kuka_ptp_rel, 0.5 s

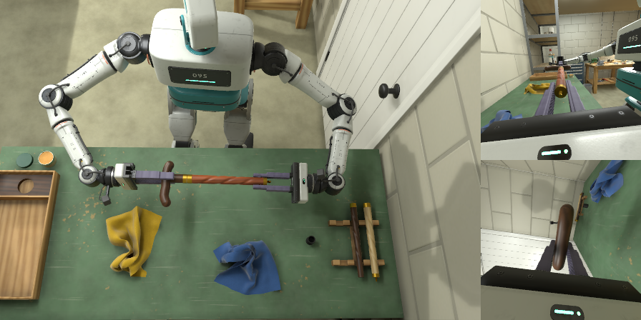R joints 69 55 -78 92 -9 58 -6, 470 -68 191, -6 100 -1, 0 -1 -100, 29. L joints 31 61 -29 87 -24 77 -82, 457 212 182, 5 -100 3, -100 -4 9, 27. Torso joints 290. Base. Camera 878 144 1413, -37 1 -93, -7 100 3

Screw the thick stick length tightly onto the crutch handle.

R: GRIP(0.0)
L: PTP_REL {A1 -0.37, A2 0.22, A3 0.09, A4 0.45, A5 0.11, A6 -0.52, A7 -0.42}
L: GRIP(38.8)
